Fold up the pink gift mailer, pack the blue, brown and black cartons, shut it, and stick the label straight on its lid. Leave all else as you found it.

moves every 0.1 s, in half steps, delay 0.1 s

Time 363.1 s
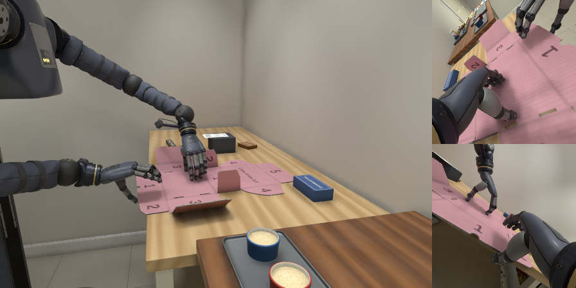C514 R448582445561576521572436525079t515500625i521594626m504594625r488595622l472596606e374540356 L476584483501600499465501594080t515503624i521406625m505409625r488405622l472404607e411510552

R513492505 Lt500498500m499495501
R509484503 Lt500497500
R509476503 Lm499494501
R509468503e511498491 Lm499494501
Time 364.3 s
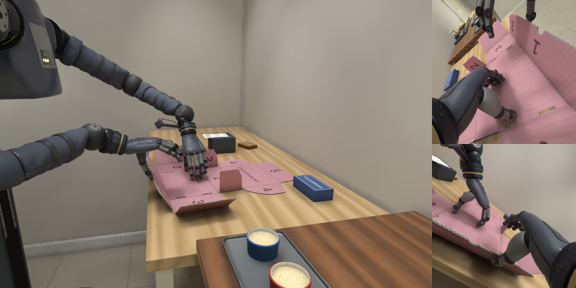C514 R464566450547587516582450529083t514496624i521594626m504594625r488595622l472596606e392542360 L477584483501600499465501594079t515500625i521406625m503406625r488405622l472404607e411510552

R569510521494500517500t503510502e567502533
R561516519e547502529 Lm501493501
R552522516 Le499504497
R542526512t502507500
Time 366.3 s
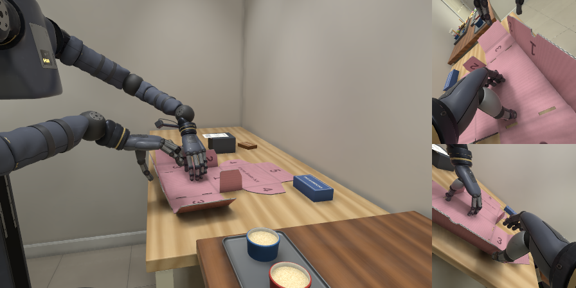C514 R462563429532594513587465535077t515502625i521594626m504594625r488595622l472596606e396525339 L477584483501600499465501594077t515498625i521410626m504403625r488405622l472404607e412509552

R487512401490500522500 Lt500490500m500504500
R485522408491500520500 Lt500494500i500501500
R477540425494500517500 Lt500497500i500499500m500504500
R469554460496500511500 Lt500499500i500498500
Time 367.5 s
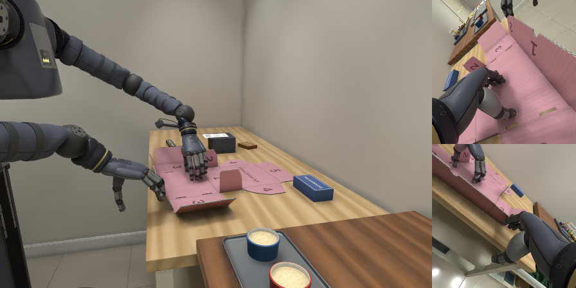C514 R452576413518598507591481536079t515500624i521594626m502594625r487595622l472596606e391514329 L477584483501600499465501594073t515496624i521410626m504406625r488405622l472404607e412510552

R555498529497496509500 Lt500503500
R571492535495492509500m503500500
R566488542496490507500 Li500499500
R548490552498490506500
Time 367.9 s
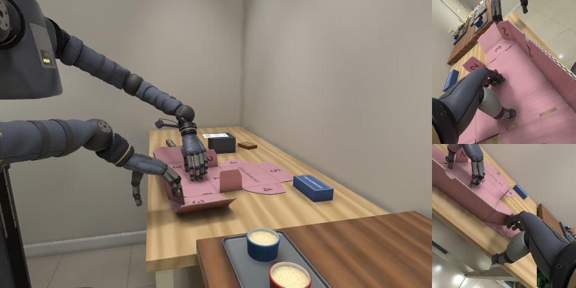C514 R464575420512599505591487540079t515500624i521593626m506594625r487595622l472596606e402519335 L477584482501600500465500594075t515497624i521407625m504406625r488405622l472404607e412509552

R526494560498490506500m499501500
R508496562495490509500i501502499e542526544
R493500559494490511500m498500500
R483506551495488509500i501502499
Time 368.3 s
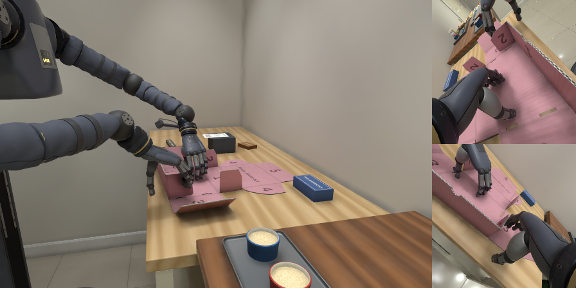C514 R466574432505600503588494547079t515500624i521593625m505594625r487595622l472596606e410525345 L477584482501600500465500594076t515497624i521406625m504407625r488405622l472404607e412509552

R475512542495486509500i501502499
R470516532495484509500
R469518523496482507500i501501500
R472520514499484504500
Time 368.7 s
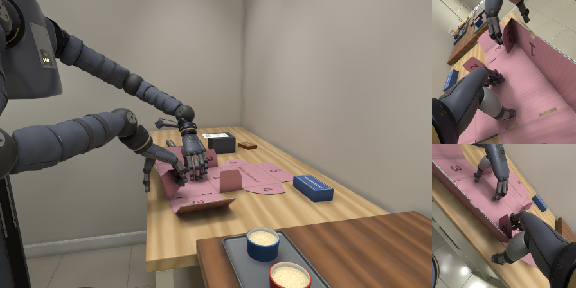C514 R460577439500600499582500557080t515500624i521596624m504594625r487595622l472596606e412527349 L477584482501600500465500594076t515497624i521406625m504406625r488405622l472404607e412509552

R475518506499486502500i500499501
R477518500499490502500
R482512502i500498501
R491506501
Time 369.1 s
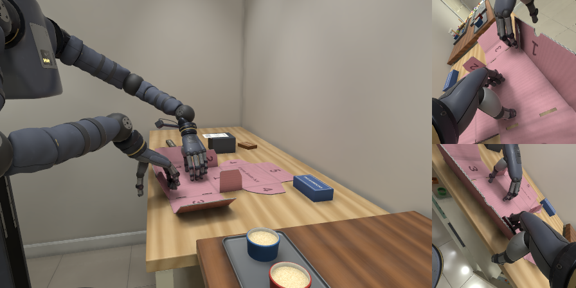C514 R455580439499600499578501563080t515500624i521596625m504594625r487595622l472596606e411527348 L477584482501600500465500594076t515497624i521406625m504407625r488405622l472404607e412509552

R503502503i500498500
R511498504501500498500i500497500
R525492508503502497500
R538484513506504494500
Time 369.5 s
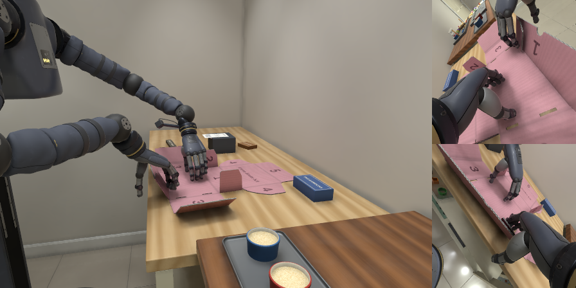C514 R456580440500600500578500562079t515500624i521594625m504594625r487595622l472596606e411527348 L477584482501600500465500594076t515497624i521406625m504406625r488405622l472404607e412509552

R549476517507506492500
R557474519506506489500
R557474519506506489500i500501500
R551478517507506492500
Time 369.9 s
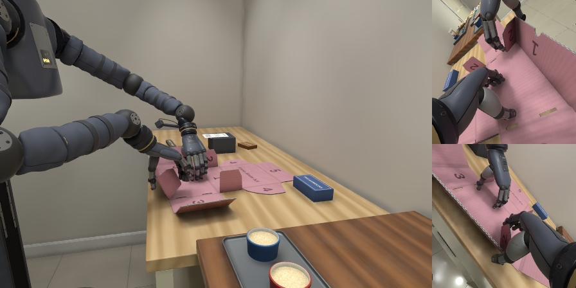C514 R467574444508600505580491559080t515499624i521593625m504594625r487595622l472596606e414529352 L477584482501600500465500594076t515497624i521406625m504406625r488405622l472404607e412509552

R537466510506504494500e520492505 L495502509
R515432501503500497500 L497460508497496501500
R501420496498490499500 L496424505496488499500t500503500
R501440498496476501500 L490416509497476497500t500502500
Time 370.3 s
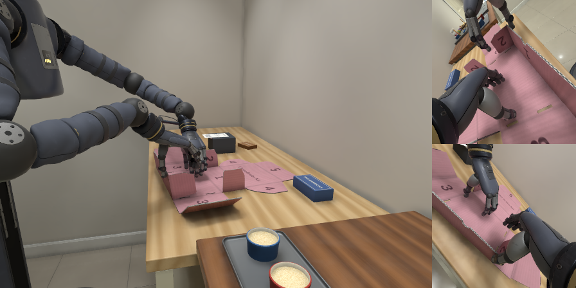C514 R472562445510599508579487559080t515499624i521594625m504594625r487595622l472596606e419525351 L477576483501600499462501592078t515500624i521406625m504406625r488405622l472404607e411506556

R506468502497468501500 L478438514498468499500m500499500
R509488503497464503500 L477456518496464499500e474470544
R513498505497464503500 L479466518496462499500
R515500507497464501500 L476470519496462499500
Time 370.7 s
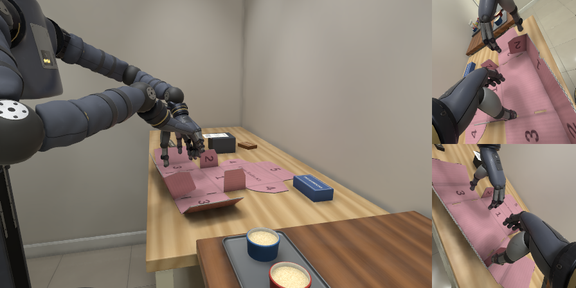C514 R474558445507600507562490578080t515499624i521594625m504594625r487595622l472596606e426517348 L472565487503600497440504580080t515501624i521406625m504405625r488405622l472404607e406499566

R513500506497464501500 L468474519496464499500
R511500504497464501500 L459484520497464497500
R513500505497464501500 L453496520499462497500
R513500506497464501500 L446506522499462497500
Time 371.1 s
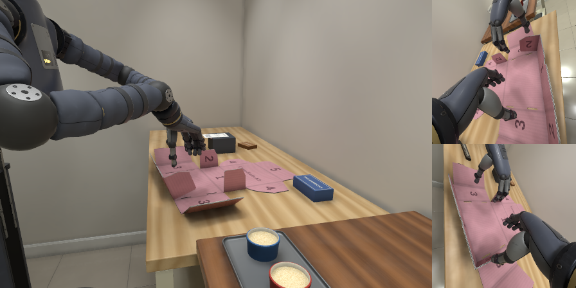C514 R476558446504600506539493592080t515499624i521594625m504594625r487595622l472596606e431513349 L464561491506600497420507560080t515501624i521406625m504405625r488405622l472404607e396502572

R513500506495464502500 L444508521499464496500
R513500506495464502500 L442510520499464496500
R512498508497464501500 L442510520499464496500
R513500506497464501500 L442510522499462496500
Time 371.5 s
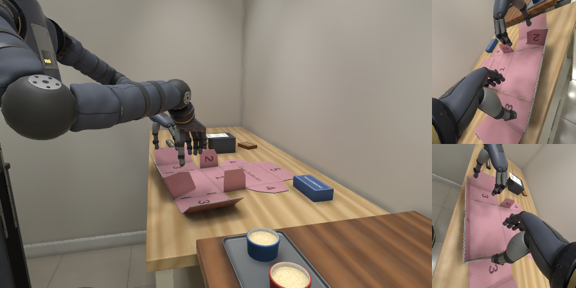C514 R479558448501600504514496599080t515499624i521594625m504594625r487595622l472596606e437510354 L452563496510600498407510537080t515501624i521406625m504405625r488405622l472404607e383509575

R513500506497464501500 L442508522499462496500
R513500506496464501500 L442510520499464496500e453518503
R509502510496464501500 L442510520499464496500
R507508517497464501500 L442510520499464496500
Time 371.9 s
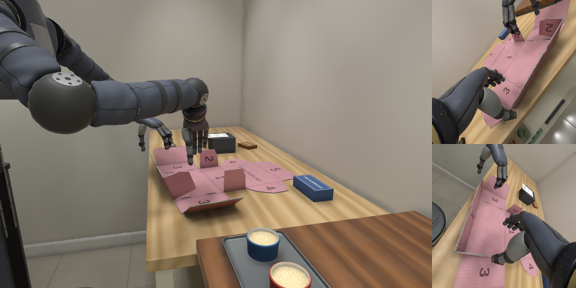C514 R481558449500600502487498599080t515499624i521594625m504594625r487595622l472596606e442509361 L440565500514599500401513510080t515501624i521406625m504405625r488405622l472404607e372513575

R495524532497470501500 L442510520499464497500
R479548550497482501500 L442510520499464497500
R470572551 L439518517499466496500
R477588537 L437534512501470496500e461526485
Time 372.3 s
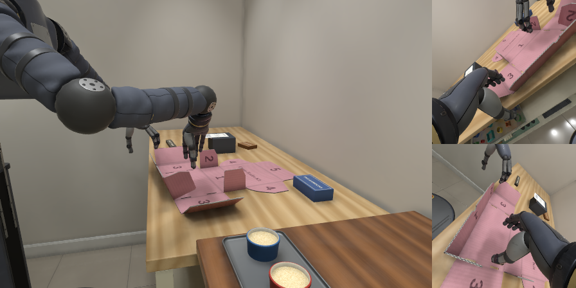C514 R478567458498600500472499596080t515499624i521594625m504594625r487595622l472596606e444514371 L427567505516599503403517483080t515501624i521406625m504405625r488405622l472404607e362518574

R488590517 L450550491501478498500e477536473
R494580504 L481556457500488500500e503556453
R500562500 L502546444
R501544498 L508522465
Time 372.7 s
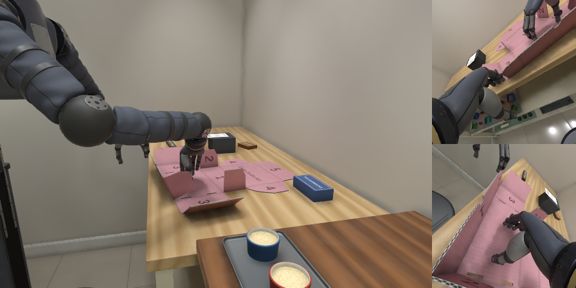C514 R476584461498600500473499596080t515499624i521594625m504594625r487595622l472596606e441521376 L422578499517598504405518473080t515501624i521406625m504405625r488405622l472404607e361528566

R501528498 L501506490
R498530495
Re498502499
Rt499503501m500502502
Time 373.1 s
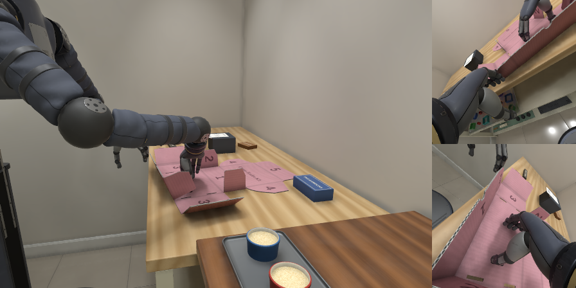C514 R477584461499600501473499596081t516497624i521593625m504593624r487595622l472596606e441520377 L421578497517598505405518473080t515501624i521406625m504405625r488405622l472404607e361529564

Rt499504501m500503502 L506502500
hold
Rt498505501i500501500m499504502
hold
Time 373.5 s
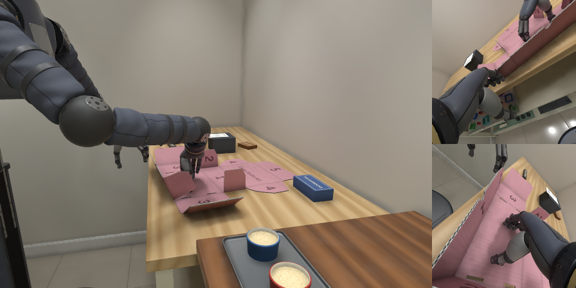C514 R477584461500600501473499596081t516497624i521594625m504592625r487595622l472596606e442520377 L421578497517598505405518473080t515501624i521406625m504405625r488405622l472404607e361529564

Rt498506501m499505502 L508502501
L510502501
Rt498506501
Rt498507500m499505502
Rm499506502
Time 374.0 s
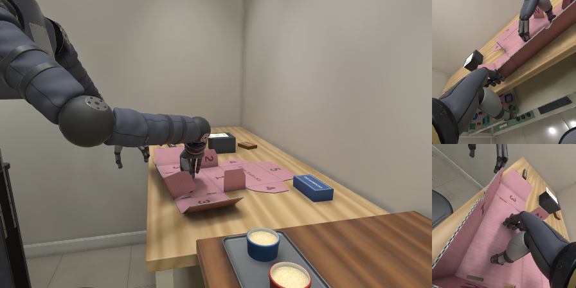C514 R477584461500600501473499596081t516498624i521594625m504593625r487595622l472596606e442520377 L422578497517598505405518473080t515501624i521406625m504405625r488405622l472404607e361529564

hold
Rt498507501 L524496504499496502500
Rm499506502 L554486508499492504500
R499530496t498507501 L576482513498494506500
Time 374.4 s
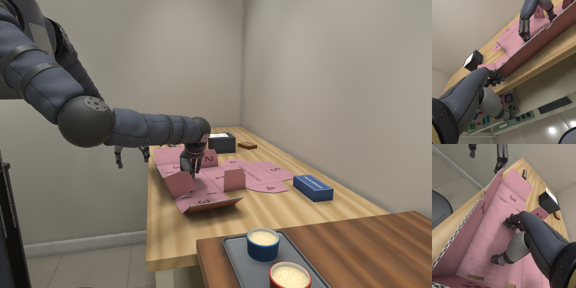C514 R477584461500600502473498596081t515498624i521594625m504594625r487595622l472596606e441520376 L424578498516599505406517471080t515501624i521406625m504406625r488405622l472404607e364529563

Rt498508501 L581484517498502506500e547486503
L578488507500508506500e550486502
Rt497508501 L572492488499510504500i500499500e550496490
Rm499506501 L557496469498510506500
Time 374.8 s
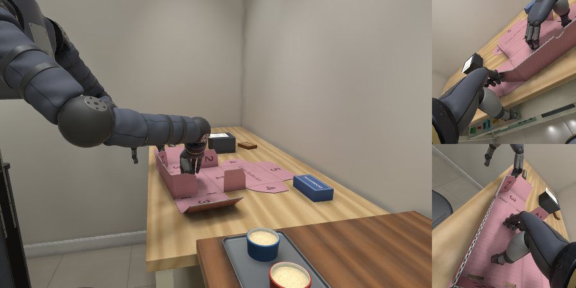C514 R477584461500600502473498596080t515499624i521594625m504594625r487595622l472596606e441520376 L440574499512599504405513473079t515501624i521408625m504405625r488405622l472404607e374527563

L544498458496510511500i501497500
Rm499507501 L531502452497510514500
L521510450498512512500
L509516455499516510500
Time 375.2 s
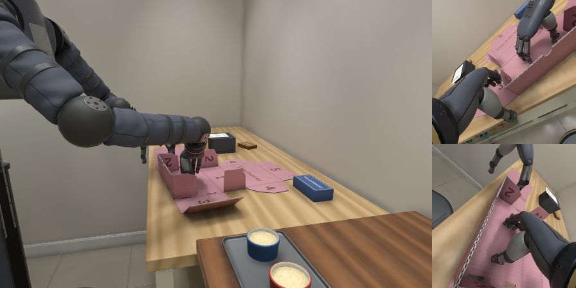C514 R477584461500600501473499596080t515499625i521595625m504594625r487595622l472596606e441520376 L447574490505600501402505480080t515501624i521405625m504405625r488405622l472404607e383530555

L499518460499518510500
L492518468498518506500
Rt497508500 L488520475499516504500e503500497
L486520480499512502500i501501500
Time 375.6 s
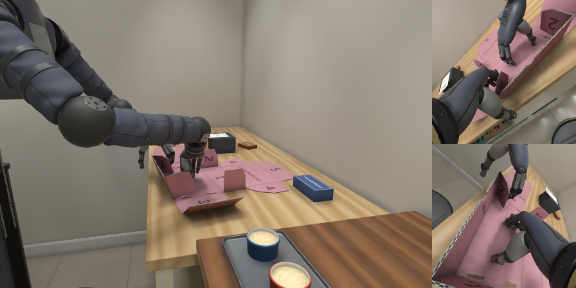C514 R477584461500600501473499596080t515499625i521594625m504594625r487595622l472596606e441520376 L446577481500600500400500493081t515501624i521404625m504405625r488405622l472404607e385531553

L486518485500508500500
L491514490
Li500501500
L508500503
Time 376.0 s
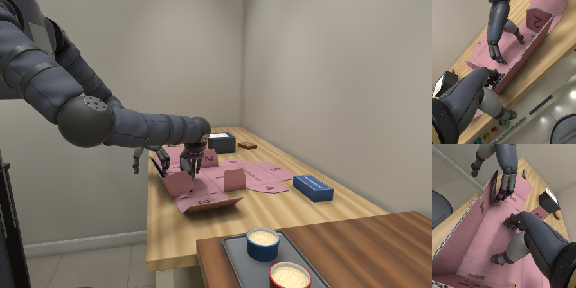C514 R477584461500600502473498596080t515499624i521595625m504595625r487595622l472596606e441520376 L442580478500600501400500497081t515501624i522405625m504405625r488405622l472404607e385532552

L515496507498500499500i500502500
L528490512499498496500
L542484519501496492500i500501501
Rt496508501 L552478522501494490500
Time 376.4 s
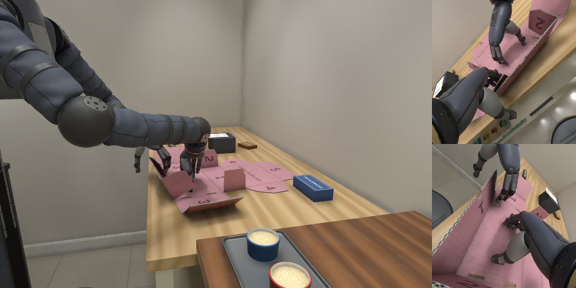C514 R477584461500600502473498596080t515499624i521594625m504595625r487595622l472596606e441520376 L446578480503600500400503496080t515501624i521406625m504405625r488405622l472404607e386531553

L557476524500494487500
L556476523500494487500e519486506
L550480521501494490500i500500499
Rm500505501 L533472515500496494500t500499500
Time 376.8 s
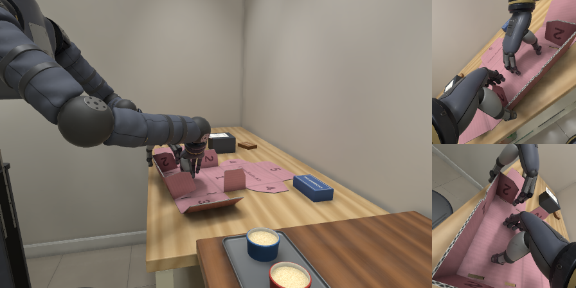C514 R477584461500600501473499596080t515499624i521594625m504595625r487595622l472596606e441520376 L456572484512599501401512492080t515501624i521406626m504405625r488405622l472404607e389529554

L512456508
L501446504
L497444503
L497460503t500498500
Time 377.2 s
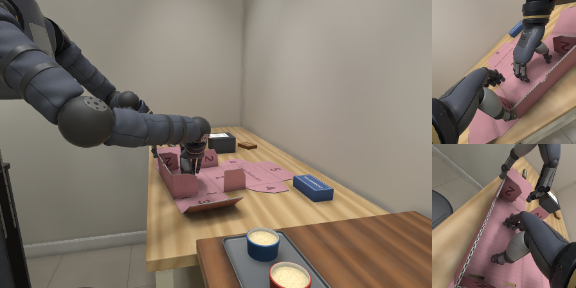C514 R477584461500600501473499596080t515499624i521594625m504595625r487595622l472596606e441520376 L458562485514599501401514491080t515501624i521406625m504405625r488405622l472404607e391526555

L501484503t500499500
Rm499505501
Lt500501500
hold
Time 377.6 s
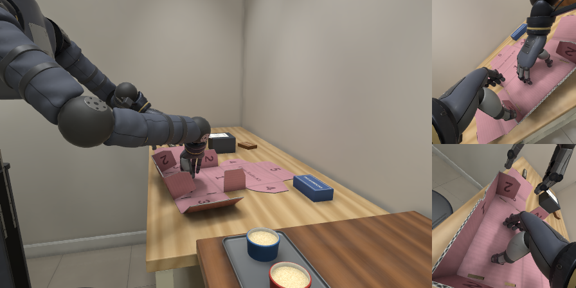C514 R477584461500600501473499596080t515499624i521595625m504595625r487595622l472596606e441520376 L457558486514599501401514491079t515500624i521406625m504405625r488405622l472404607e391526555

hold
hold
L506506502
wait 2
L506504506499502502500t500498500i500502500m500501500r500501500l500499499
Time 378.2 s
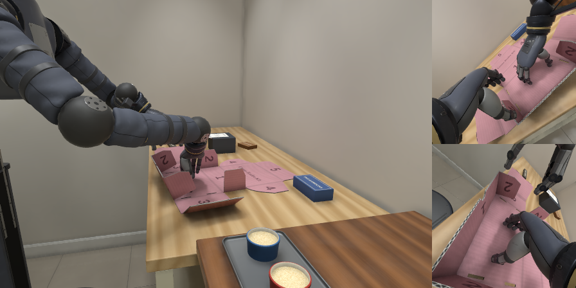C514 R477584461500600501473499596080t515499624i521595625m504595625r487595622l472596606e442520376 L457559485514599501401514491080t515501624i521406625m504405625r488405622l472404607e391526555

L515504530500514506500t500490500i500511500m500509500r500509500l500506502e497470535
L524504559501526511500t500487500i500514500m500512500r500512500l500509503
L528502573501532515500t500488500i500513500m500512500r500512500l500516502
L529502571501534515500t500489500i500512500m500512500r500512500l500515501
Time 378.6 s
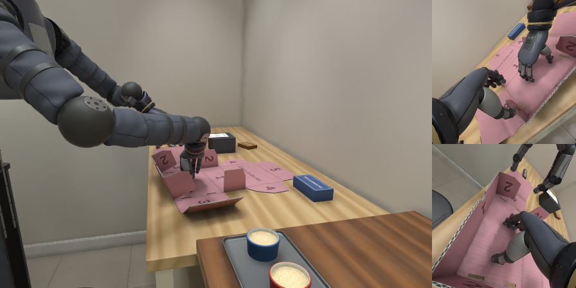C514 R477584461500600501473499596080t515499624i521595625m504595625r487595622l472596606e442520376 L459559493509600501400509504059t515491624i521418625m504415625r488415622l472411609e389517565

L531502559500534513500t500490500i500511500m500512500r500512500l500511500
L533502545499534508500t500490500i500505500m500511500r500510500
L536502529500536506500t500493500i500504500m500505500r500505500l500505500
L538502517499536504500t500497500m500503500r500503500
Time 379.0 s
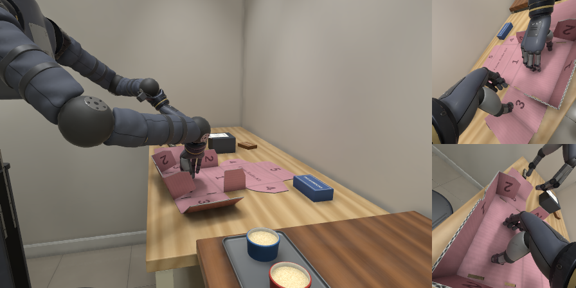C514 R477584461500600501473499596080t515499624i521595625m504595625r487595622l472596606e442520376 L465559504501600500404501529035t515479624i521429625m504429625r488428622l472425609e389508572

Rm500505502 L539502509499536502500t500501500i499500500m500501500
L540502507500536500500t500494499i500503500m500503500
L541502503500536500500t500498500i500501500m500501500
L539504503500536500500t500494499i500503500m500501500
